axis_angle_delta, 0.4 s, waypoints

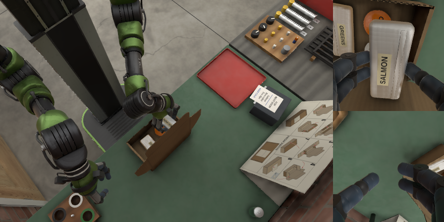R 501 -242 248, 14 7 -99, -82 57 -7, 24, tips 0 -21 145, 12 20 146, -12 20 146. L 456 61 121, 18 1 -98, -2 100 1, 41, tips 0 28 145, 12 -30 147, -12 -29 146. Base. Camera 702 -137 989, -30 24 -92, 69 72 -4

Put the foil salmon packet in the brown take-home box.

right position: -0.1 0.0 0.0; gripper: 2.4; thumb: 0.0 0.0 0.0; index: 0.0 -0.1 0.0; middle: 0.0 0.0 0.0
left position: 0.4 -9.8 -4.3; rotation: -0.90 0.38 -0.19 0.5; gripper: 2.6; thumb: 0.0 -1.5 -0.4; index: 0.0 1.4 -0.3; middle: 0.0 1.3 -0.3
base: 0.0 0.0 0.0
